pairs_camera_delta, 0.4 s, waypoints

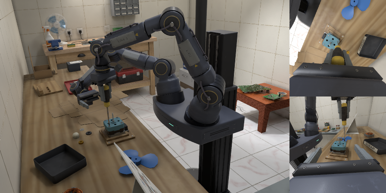R -250 33 1290, 65 32 -69, -76 29 -59, 110. L -174 2 1101, 5 92 38, -59 34 -73, 29. Base. Camera 640, -5 -92 -38

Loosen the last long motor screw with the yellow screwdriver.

L: position x=+0 y=+2 z=+1 rotation rx=-0.7 ry=-11.6 rz=-4.8 grip=-29 | base forward=+0 left=+0 turn_left=+0.0
